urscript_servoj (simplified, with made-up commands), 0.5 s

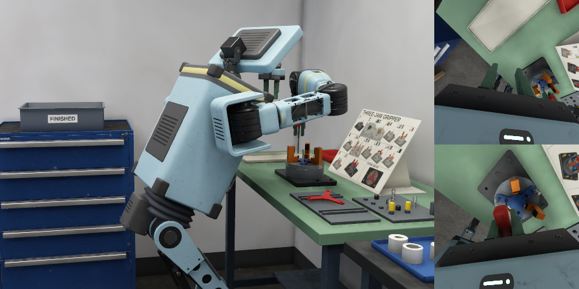R joints 127 1 -82 86 -80 98 -145, 438 74 183, 1 0 -100, 78 -62 0, 17. L joints 149 59 -91 97 111 -114 -109, 455 359 306, 0 0 -100, 49 -87 0, 38. Torso joints 406. Base. Camera -628 -1768 487, 36 92 -17, 93 -36 1
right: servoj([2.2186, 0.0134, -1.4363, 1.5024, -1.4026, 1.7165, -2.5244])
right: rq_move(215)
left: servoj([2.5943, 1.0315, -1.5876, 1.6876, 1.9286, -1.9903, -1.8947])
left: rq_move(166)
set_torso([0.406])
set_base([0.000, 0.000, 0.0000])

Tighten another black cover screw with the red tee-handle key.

right: servoj([2.2053, 0.0126, -1.4460, 1.5061, -1.4152, 1.7052, -2.5223])
right: rq_move(237)
